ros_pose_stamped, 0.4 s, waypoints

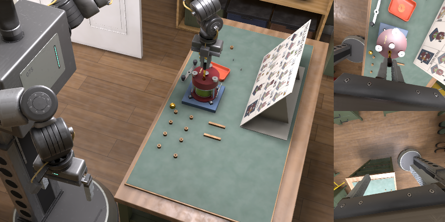R 440 -371 458, 0 0 -100, -99 -10 0, 110. L 551 428 229, 0 0 -100, 100 5 0, 13. Base. Camera 868 -813 1418, -23 61 -76, 93 37 2
right_pose: {position: {x: 0.4405, y: -0.3708, z: 0.4581}, orientation: {x: 0.743, y: -0.669, z: 0.001, w: 0.001}}
right_gripper: {position: 0.1100}
left_pose: {position: {x: 0.5512, y: 0.4283, z: 0.2285}, orientation: {x: 0.689, y: 0.725, z: -0.001, w: 0.001}}
left_gripper: {position: 0.0126}
base: {forward: 0.0000, left: 0.0000, turn_left: 0.000}

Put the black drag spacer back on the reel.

right_pose: {position: {x: 0.4407, y: -0.3706, z: 0.4581}, orientation: {x: 0.746, y: -0.666, z: 0.001, w: 0.000}}
left_pose: {position: {x: 0.5520, y: 0.4297, z: 0.2234}, orientation: {x: 0.691, y: 0.723, z: 0.001, w: 0.001}}
left_gripper: {position: 0.0068}
base: {forward: -0.0001, left: 0.0000, turn_left: 0.000}
